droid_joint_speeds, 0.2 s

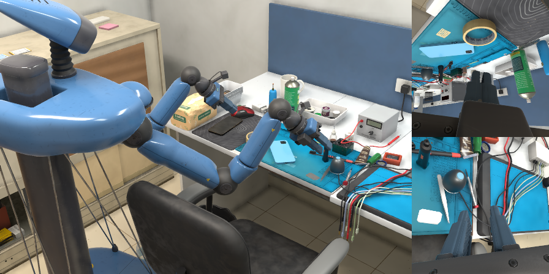R joints 54 45 106 0 -106 120, 447 -726 896, 42 -57 -71, -4 -79 61, 30. L joints -50 56 83 0 -95 160, 544 -327 916, 46 -54 -71, 87 43 24, 4. Torso joints 361. Base. Camera -1008 -1149 1774, 74 46 -49, 50 -86 -4

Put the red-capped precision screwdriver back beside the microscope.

done
